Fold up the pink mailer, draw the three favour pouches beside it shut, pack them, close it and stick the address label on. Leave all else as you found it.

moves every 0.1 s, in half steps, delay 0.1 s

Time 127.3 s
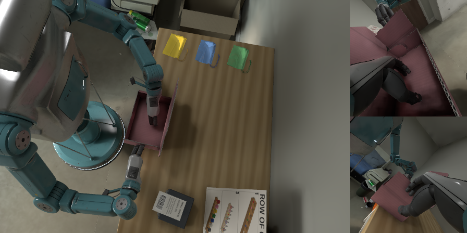C572 R483753292513581557517442580042t515518624i521576626m504574625e409745251 L495775341500600500486500599066t515494624i521414625m504412625e461737428

R507508530512500499500t503533490i500478494m500487496
R507508530510500497500t499496501i500501501m500503501
R509510528512500496500t498485504m500509503
R508512527513500497500t498481505m500512503
R507514525512500499500m500508502
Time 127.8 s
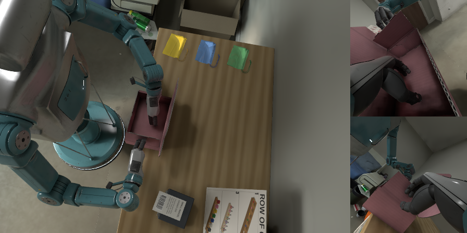C572 R485754300514575565515433573029t515526624i521569625m504570625e410748256 L495775341500600500486500599066t515494624i521414625m504412625e461737428

R507516525509500498500i500504500m500506501
R507516522i501504501
R505516519496500501500i501504501
R505516516491500502500
R504516512490500503500m500500501
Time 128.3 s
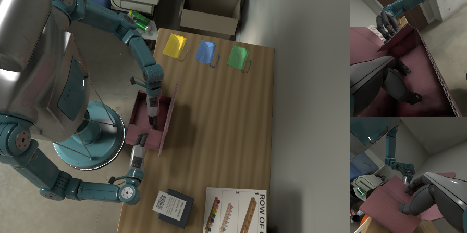C572 R486757305515572567515431571038t515521624i521572626m504576626e410750261 L495775341500600500486500599066t515494624i521414625m504412625e461737428

R504516509485500504500i500502500m500497500
R503516508481500505500m500496499
R502516506481500505500m500495499
R504516505484500505500i500499500m500496499
R502512503490500503500t501505499i499496499
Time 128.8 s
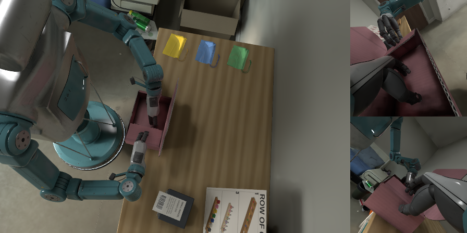C572 R486760307513581557517441579040t515520624i522574626m504576626e411749259 L495775341500600500486500599066t515494625i521414625m504412625e461737428

Rt501507499i499494499
Rm500497499
Ri500497500
hold
hold
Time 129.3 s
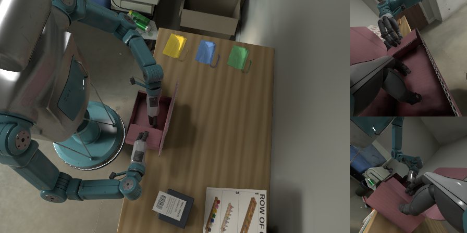C572 R486761307512583555517444581035t515522624i521571625m504574625e411749259 L495775341500600500486500599066t515494625i521414625m504412625e461737428

R502506503488500504500i500497499
R503508508473500508500e514496495
R503512510464500509500t500504499i500498499
R503514513462500509500t500503500i500499500
R503518513462498509500t500502500
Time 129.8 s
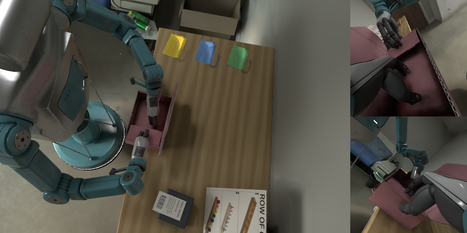C572 R486763307509592538520461590033t515523624i521570624m504573625e414748258 L495775341500600500486500599066t515494625i521414625m504412625e461737428

R503520510462498509500t500503500
R503524508463500508500t501506499i500499500
R502530503466502508500
R503534500472502506500
R500534497479500506500i500498500
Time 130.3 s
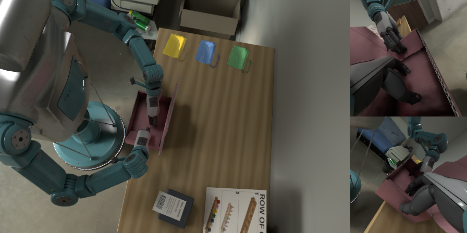C572 R487768308502600508521492597033t515524624i521570625m504573625e421745256 L495775341500600500486500599066t515494625i521414625m504412625e461737428

R501528494487500503500t500505499i500497500m500498500
R501522494494500502500t500506499i500495499
R500516493t500506499i500495499m500497500
R501510492t500507499i500495499
R501506492t501507499i500495500m500497500
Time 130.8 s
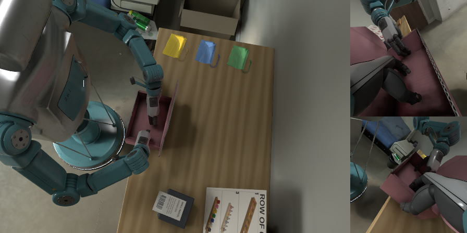C572 R486772307500600500521500598025t515529623i521567624m504570625e422745257 L495775341500600500486500599066t515494625i521414625m504412625e461737428

R500506490t501507499i500493499m500497499
R500506490t500508498i500490498m500496499
R500506490t500508498m500495499
Rt500509498i500488498
Ri500488497m500495498
